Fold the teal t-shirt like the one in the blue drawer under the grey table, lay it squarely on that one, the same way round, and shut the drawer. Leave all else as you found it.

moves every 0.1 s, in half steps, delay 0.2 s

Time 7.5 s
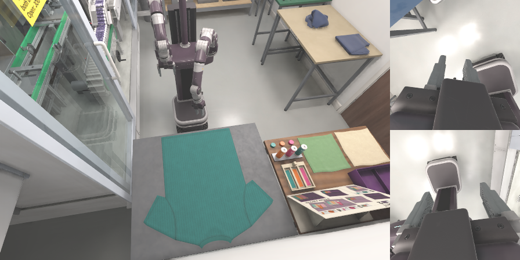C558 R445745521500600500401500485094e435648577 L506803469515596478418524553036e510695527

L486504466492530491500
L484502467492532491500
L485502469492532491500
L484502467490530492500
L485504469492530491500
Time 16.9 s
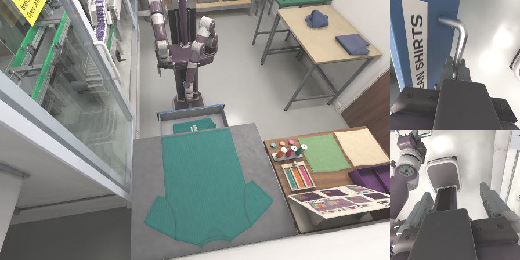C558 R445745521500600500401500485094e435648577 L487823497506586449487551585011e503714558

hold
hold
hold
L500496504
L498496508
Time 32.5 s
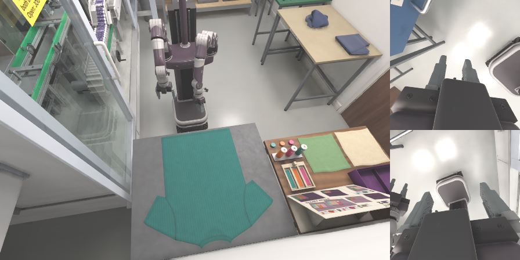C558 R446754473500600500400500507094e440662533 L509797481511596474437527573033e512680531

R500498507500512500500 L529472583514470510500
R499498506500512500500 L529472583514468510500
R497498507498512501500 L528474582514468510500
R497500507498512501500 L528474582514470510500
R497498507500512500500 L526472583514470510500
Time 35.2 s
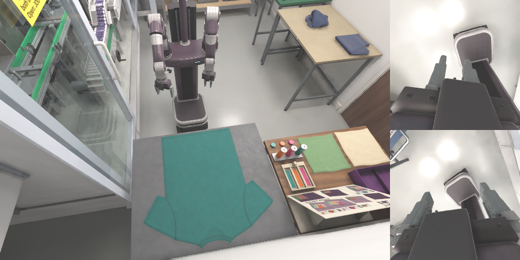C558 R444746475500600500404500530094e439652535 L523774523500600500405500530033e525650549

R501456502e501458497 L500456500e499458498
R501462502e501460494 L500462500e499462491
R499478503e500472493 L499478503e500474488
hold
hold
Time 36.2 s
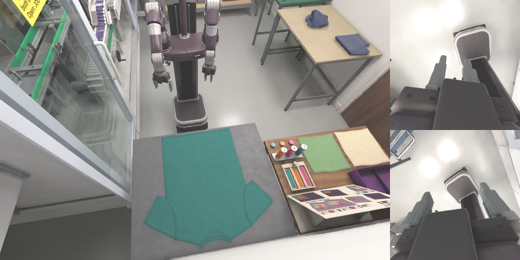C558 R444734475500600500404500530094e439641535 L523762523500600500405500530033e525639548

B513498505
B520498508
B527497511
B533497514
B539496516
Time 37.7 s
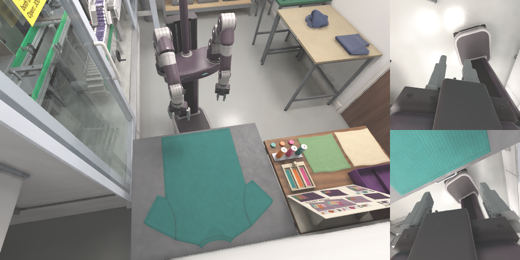C558 R477734407500600500401500511094e463641461 L546762468500600500401500511033e544639491

B566494528
B565494527
B562494526
B559494525
B555495523
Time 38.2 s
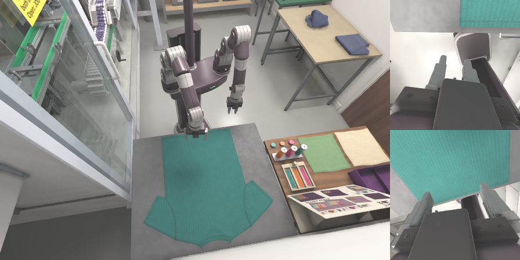C558 R502734372500600500400500501094e482641424 L563762440500600500400500501033e559639463

B551495521
B546496519
B540496517
B535496515
B528497512
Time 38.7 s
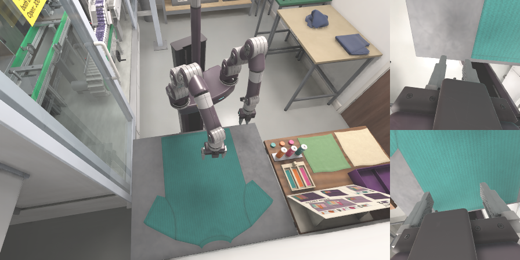C558 R523734347500600500400500493094e498641399 L579762420500600500400500493033e572639443

B521498509
B515498506
B508499503
hold
hold
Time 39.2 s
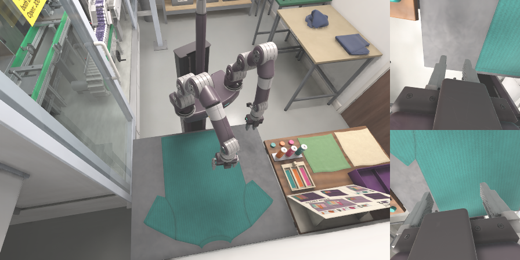C558 R533734336500600500401500489094e505641389 L586762411500600500401500489033e577639436

hold
hold
hold
hold
hold
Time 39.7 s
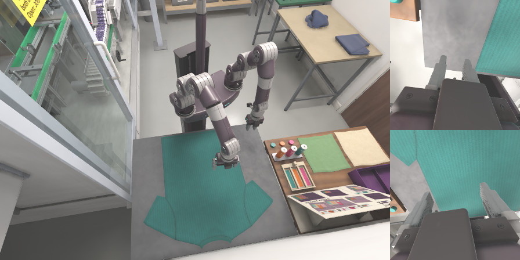C558 R533734336500600500401500489094e505641389 L586762411500600500401500489033e578639436

hold
hold
R499488503e502492499 L501490502e502492499
R501474502e502476499 L500474500e502476499
R500458500e500462500 L498458501e498460501
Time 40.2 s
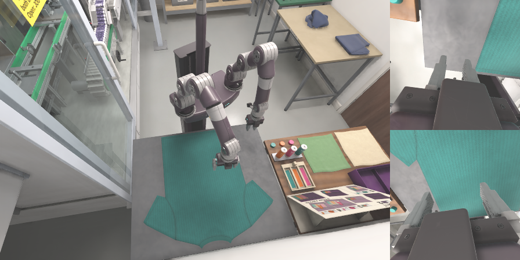C558 R533734336500600500401500489094e505640389 L586762411500600500401500489033e578639436

R499446503e498456501 L498446504e497452507
R498446504e498456501 L499448503e499454506
R499454503e502458499 L499454503e500458500
R499460503e502462496 L501460502e501460497
R500462500e502462496 L500462500e502462496
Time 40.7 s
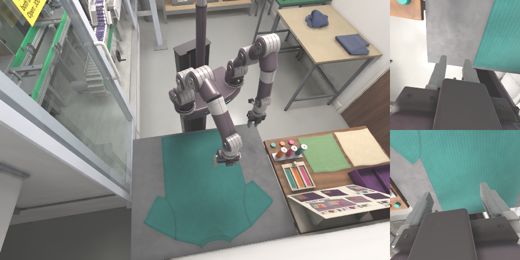C558 R533722336500600500401500489094e504629389 L586750411500600500401500489033e577627437

R498472501e503466493 L500472500e504470488
hold
hold
hold
L499496503
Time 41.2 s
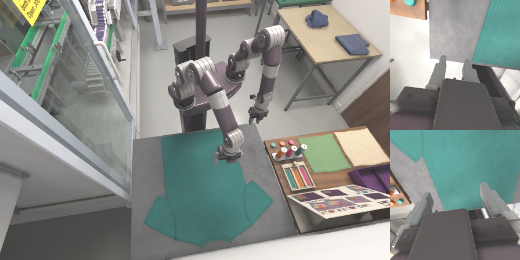C558 R533715336500600500401500489094e505622389 L586743411500600500401500489033e578621435

hold
B500499502
B497495511
B494489527
B491483543
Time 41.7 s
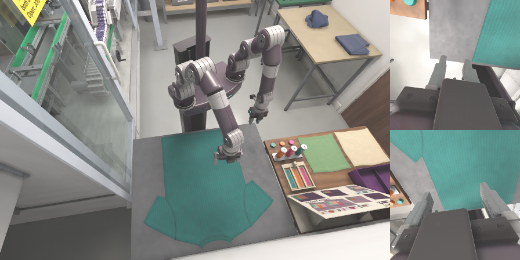C558 R533715336500600500401500488094e505622389 L586743412500600500401500489033e577621436

B488478555
B486474564
B486472568
B486472568
B487474563
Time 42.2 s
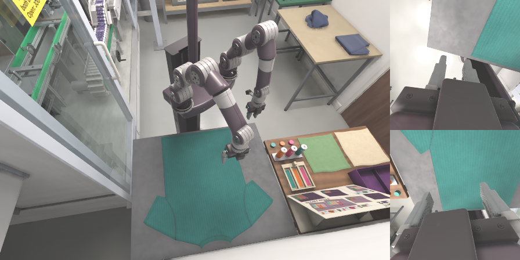C558 R545715341500600500405500470094e508622387 L583743425500600499405500470033e569621448

B489479551
B491484538
B495491522
hold
R503498505
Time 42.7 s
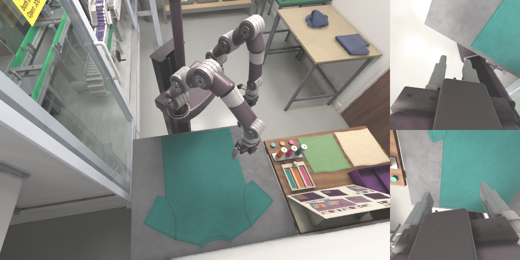C558 R555715347500600500412500452094e510622385 L577743436500600500412500452033e560621456

hold
hold
hold
hold
hold
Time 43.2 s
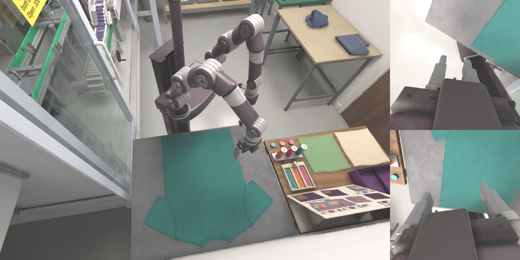C558 R557715347500600500412500452094e510622385 L577743437500600500412500452033e560621456

hold
R516528485496498498460 L488518496500504500516
R533558470492496495460 L477536491500508500500
R539574461491496494474 L474544486500510500500
R539572461490496492500 L474542486500512500500
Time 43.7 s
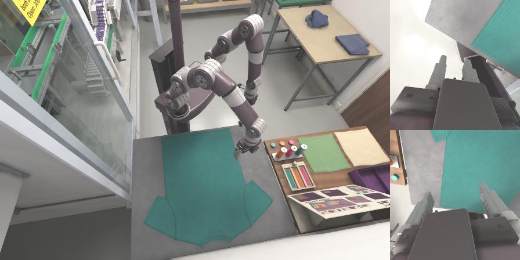C558 R559719345501600498413500451061e514626382 L575746437500600500411500454049e561623453

R537572462489496493500 L471542488500512500500
R537570465489496493500 L472542489497510499500
R540570465489496493500 L474542488497510499500
R539570464490496492500 L474542488500510500500
R540570463490496492500 L474542488500510500500
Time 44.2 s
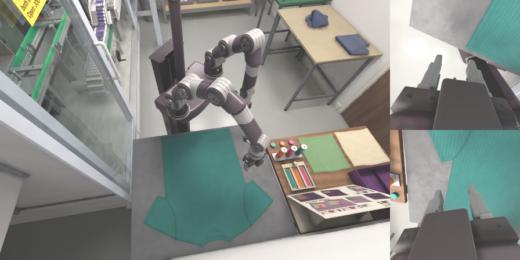C558 R569739334506599490415500448050e524641374 L569758432500600500407500463049e561633442

R539570464489496493500 L475542487500510500500
R539570464489496493500 L475542487500510500500
R539570464489496490500 L474542488500510500500
R540570463489496490500 L474542488497510499500
R540570463489496493500 L472542489497510499500
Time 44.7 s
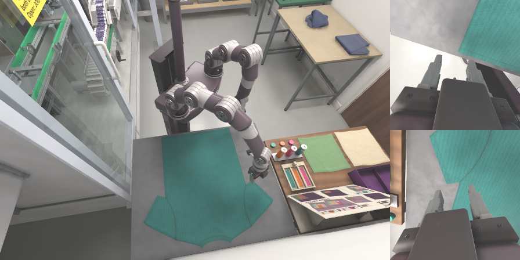C558 R580759324512598483417500444050e532661368 L562770429500600501404500472049e559644431

R539570464489496493500 L474540488500510500500
R540570463487496491500 L474542488500512500500
R540570463487496491500 L474542488498510501500
R538564466490496492500 L476538489498510501500
R522540479494498494500 L486524492
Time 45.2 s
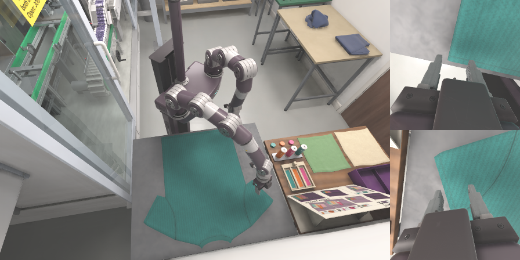C558 R591778313518595475419500441050e536688365 L555782425500600500402500482049e555656423

hold
R501498502 L498498504
hold
hold
hold
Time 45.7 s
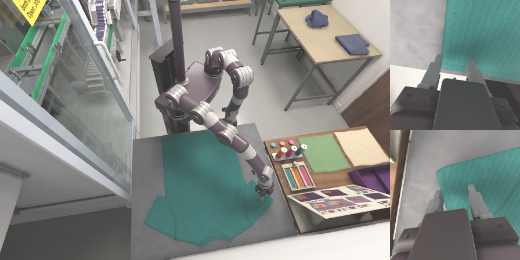C558 R595785309521594472420500440050e536699365 L552786423500600500401500485049e553659421

hold
R498496504
hold
hold
hold
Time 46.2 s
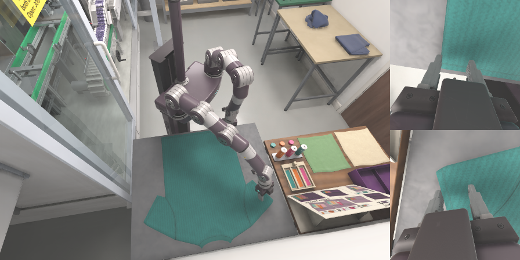C558 R595785309521593472420500440050e536698365 L552786423500600500401500485049e553659421

R498506504 L498510504
R496516505 L496520505
R495522503 L494522506
R495520503497500499500 L494520506
R495512503 L496512505
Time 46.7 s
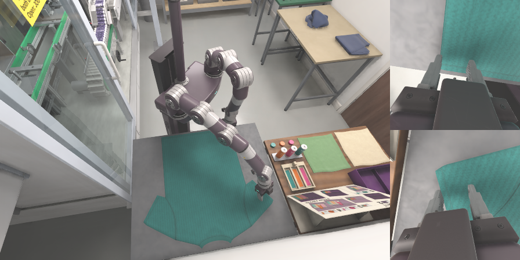C558 R595789310521594472420500440050e535702366 L552790424500600500401500485049e553663420

L499504503
hold
hold
hold
R499500503
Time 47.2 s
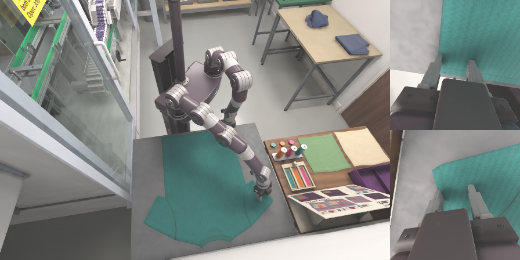C558 R595790310522593471420500440050e535703366 L551792424500600500401500485049e553665420

R499502503 L499502503
R499502503 L499504503
R500500500 L499504503
R500502500
R500502500 L498502501
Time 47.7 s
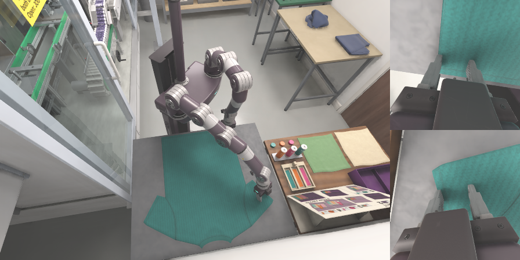C558 R595792309521593471420500440050e535706366 L551793424500600500401500485049e553666419

R499504503 L498504501
R498504504 L499504503
L501504502
hold
hold
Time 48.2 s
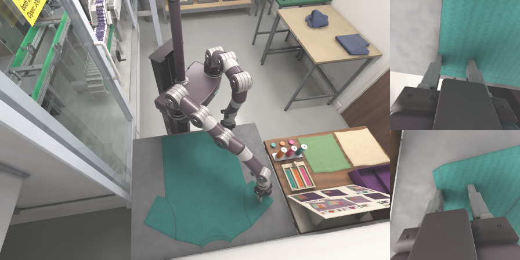C558 R595792309522593471420500440050e534711367 L551794424500600500401500485049e553667419

R494504502500500500490 L497502502500500500490
R490504499500500500490 L491502501501500497490
R489504498501500502497 L491504501501500497497
L494504502500500500500
L497502502
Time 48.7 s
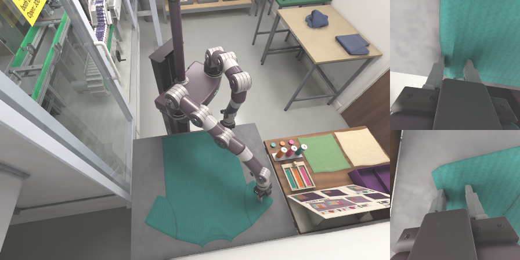C558 R595792308522593471420500441037e534710366 L550794424500600500401500485037e552667419

hold
hold
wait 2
R492504503500500500490 L495502503500500500490
R487504499 L489504502
R487506499500500500497 L488504500
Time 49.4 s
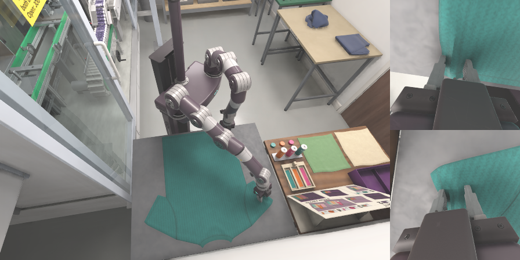C558 R594792308522593471420500440037e533710366 L550793424500600500401500485035e552666419

L494502502
R492504503
L499502503500500500497
hold
hold
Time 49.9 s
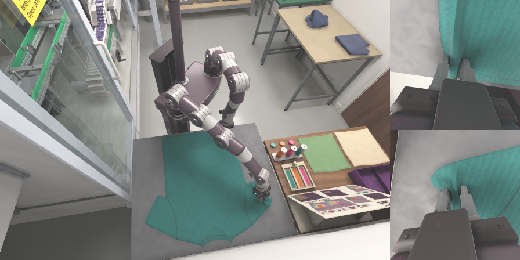C558 R593792307522593471420500440024e533708365 L549793424500600500401500485023e550667418

R494504502501500502490 L497502502502500499490
R490506499 L494504502
R489504498 L491504501
hold
L497502502
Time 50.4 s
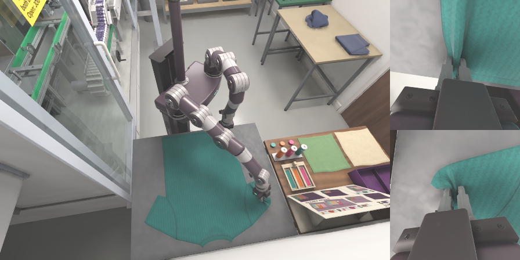C558 R593792307522593471420500440014e533708365 L548794424500600500401500485013e549667418

hold
hold
R493506504498500501493 L497502502500500500493
R491506501498500501493 L494504502500500500493
R488504500 L491504501
hold
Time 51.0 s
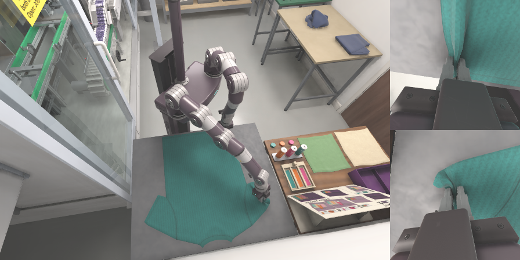C558 R592792306522593470420500440006e533707364 L547793423500600500401500485005e548667418

R494506502 L497502502
hold
hold
hold
R488490503504502500500 L497498502
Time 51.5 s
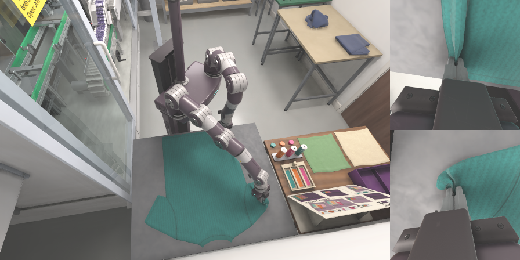C558 R591792306522593471420500441006e533707364 L546793423500600500401500485005e548666418

R479474501506506498500 L494490502
R480460498505506497500 L492486503
R478456500506506498500 L490484504502500499500
R477456501506508498500 L490484504
R476458499506508498500 L492486503502500499500
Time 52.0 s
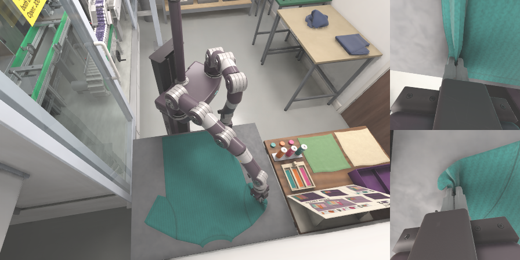C558 R588787305522594473418503443006e532694361 L545792423500600501401500485004e546664418

R476460499506508498500 L494488502503500501500
R476462499505508497500 L493486500
R474464500505508497500 L491486501502500499500
R472464497505508497500 L489488502502500499500
R470466498505508497500 L489488502
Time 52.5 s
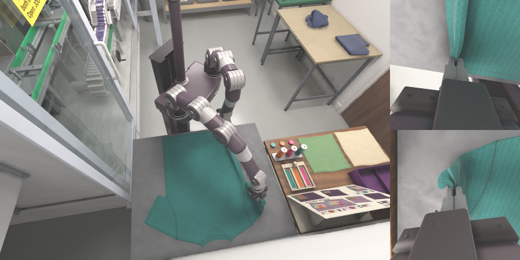C558 R582777304523594476414508450006e529680359 L543788423501600503401501485004e543660418

R470468498506506498500 L491488501502500499500
R468470499506506498500 L491488501
R467470497505508497500 L488490500503500501500
R466470498505508497500 L488490500503500501500
R465472496505508497500 L488490500
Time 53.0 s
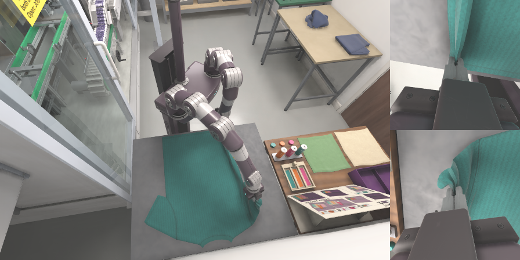C558 R574768303524595479411513456006e524669357 L541785423502600504401502485004e540657418

R465476496505508497500 L488490500502500499500
R464478495504508495500 L487492501
R462480496504508495500 L487492501503500501500
R460482497505508497500 L487492501
R460484497505508497500 L487494501502500499500
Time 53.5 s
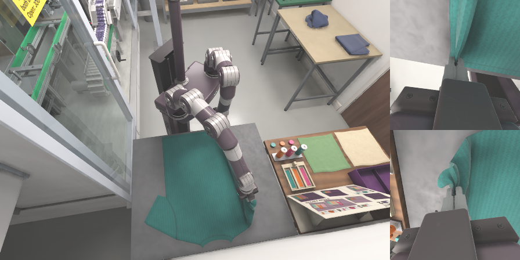C558 R564762301527595481409519464006e517661355 L537783422502600506401503485004e536655418

R460488497505508497500 L488496503
R459490495504510495500 L487496501502500499500
R457492496504510495500 L487496501
R457494496504508495500 L487498501502500499500
R457498496504508495500 L487498501504500500500
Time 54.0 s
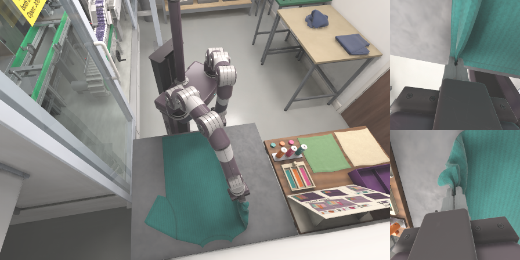C558 R553759300529594483407524473006e510657353 L534781422503600508401504485004e532654418

R459502495504508495500 L487498501
R459502495504510495500 L487500501
R459506495504510495500 L487502501503502498500
R458510498504508495500 L487502501
R460510497502508496500 L487502499503500498500
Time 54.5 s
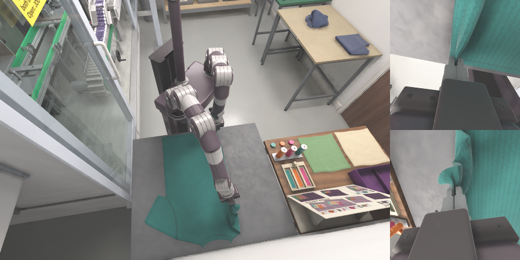C558 R542760298533593484406530481006e503656351 L530781421503599510401504485004e528654416

R463512497502508496500e475512494 L488502500e487504506
R477504498 L493498500e491502513
L496500505503500501500
R499492503
R501494502500502500500
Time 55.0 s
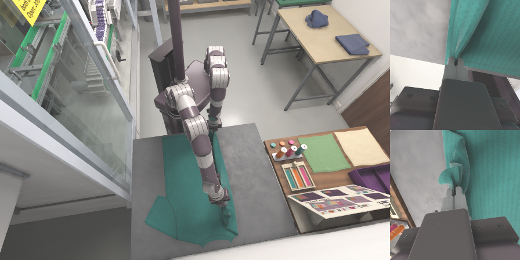C558 R533763297535592485407533487006e498658350 L528783420504599511401506486004e526656416

hold
R499498503500500500500
hold
hold
hold
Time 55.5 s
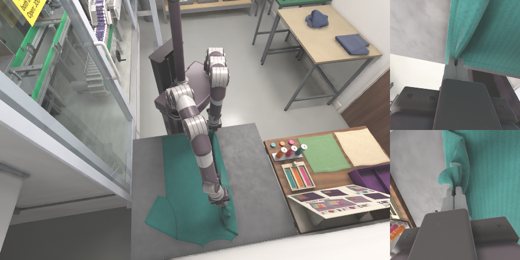C558 R533763297535592485406533488006e498658350 L528782421504599512401505486004e526655417

hold
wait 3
R497498502
R486506500501504497500 L497500502502500499500
R471514499501508494500 L491502501
R463518497503510493500 L487504501503500498500
